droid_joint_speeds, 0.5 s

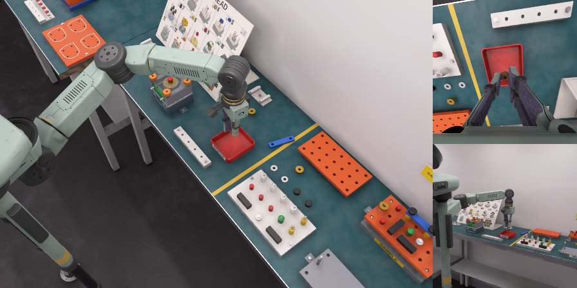R joints -1 103 83 78 78 100 127, 681 -365 95, 0 0 -100, 43 90 0, 14. Torso joints 568. Base. Camera 48 -783 1144, 44 34 -83, 58 -82 -3

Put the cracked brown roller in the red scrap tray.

[0.00, -0.01, 0.01, 0.00, 0.01, -0.01, 0.00, 0.90, 0.000, 0.000, 0.000, 0.000]
